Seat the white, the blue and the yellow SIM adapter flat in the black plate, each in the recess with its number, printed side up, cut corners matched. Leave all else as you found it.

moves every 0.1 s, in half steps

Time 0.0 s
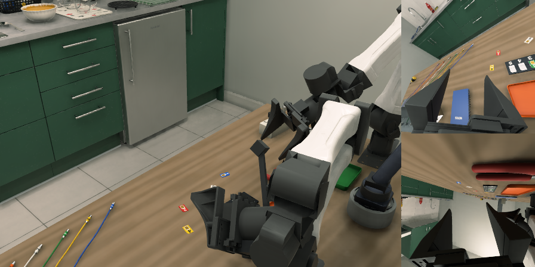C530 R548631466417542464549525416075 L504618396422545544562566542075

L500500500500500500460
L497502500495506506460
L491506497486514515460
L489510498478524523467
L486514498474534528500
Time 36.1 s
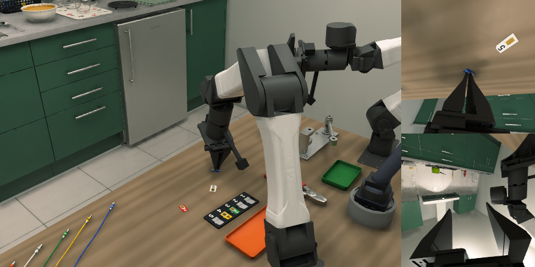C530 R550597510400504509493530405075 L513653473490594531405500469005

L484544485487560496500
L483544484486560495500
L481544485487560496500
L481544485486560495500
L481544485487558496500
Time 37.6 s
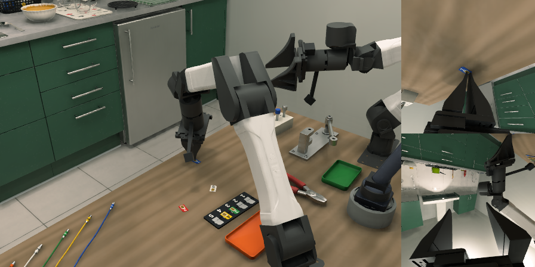C530 R550597510400504509493530405075 L497654485509594534402502520005

L454566520490504496500
L461566515
L480560501489502495500
L501552490
L511550480
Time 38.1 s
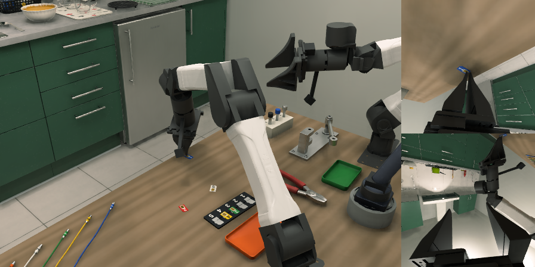C530 R550597510400504509493530405075 L492653491508593536402501520005

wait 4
L505524486490500496500
L503498494496500499500
L500472500501498501500
L496450507506496503500
L495452511509484505500
L493458516509472508500
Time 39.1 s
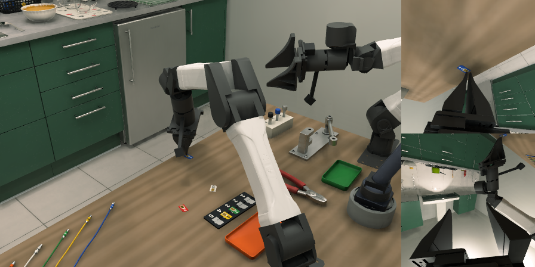C530 R550597510400504509493530405075 L492652491508593536402501520005

L495464514509458508500
L495466514510448507500
L498466511510444507500
L498466511510440507500
L498466511510440507500
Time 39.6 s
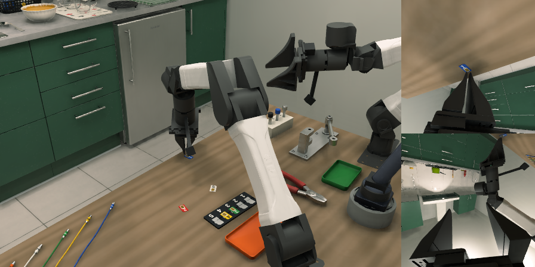C530 R550597510400504509493530405075 L493652491500593536400501496005

L496466510512440508500
L497468509513440507500
L497470509511440505500
L496470510511440505500
L496470510513440507500
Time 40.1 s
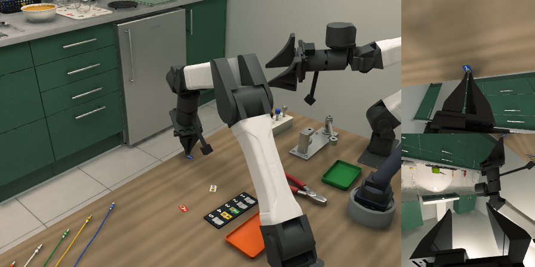C530 R550597510400504509493530405075 L493652490488593535406501466005

L497472509510440507500
L500474506510442507500
L501486501506448505500
L503502491499454504500
L505518480493460502500
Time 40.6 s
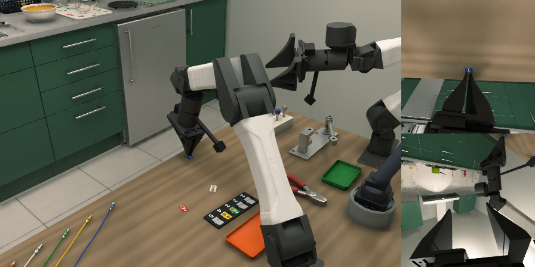C530 R550597510400504509493530405075 L494653490479593530419500441005

L506528476489464500500
L505522483492468500500
L503516491493470502500
L503514494494476500500
L504518493493480499500
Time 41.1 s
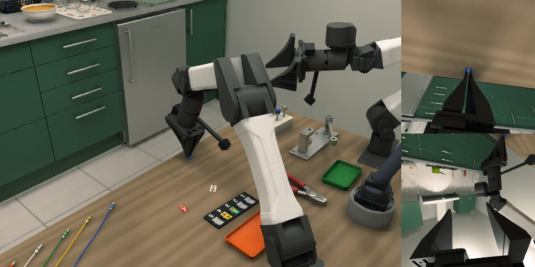C530 R550597510400504509493530405075 L494653490474593527429500430005

L509536481487488496500
L510556469483492492500
L500558465479492494500
L488558464479488494500
L479558475481492493500
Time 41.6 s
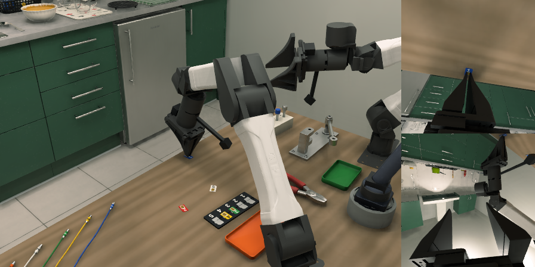C530 R550597510400504509493530405075 L493654489473593525433501426005

L471556490484498493500
L465558497
L463558501489498495500
L474558492
hold
